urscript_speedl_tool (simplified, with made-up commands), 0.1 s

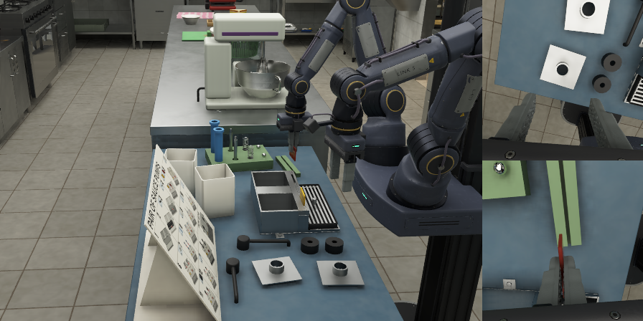R 185 712 1729, -1 100 0, 97 0 23, 3. L 236 549 1144, 0 100 0, -26 0 97, 58. Base. Camera 820, 1 40 92, 100 -1 0

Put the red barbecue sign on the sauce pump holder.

right: speedl(in_tool([-0.226, -0.063, -0.050, 0.00, 0.01, 0.23]), a=5)
right: rq_move(254)
left: speedl(in_tool([0.000, 0.000, 0.000, 0.00, 0.00, 0.00]), a=5)
left: rq_move(120)
set_base([0.000, 0.000, 0.00])
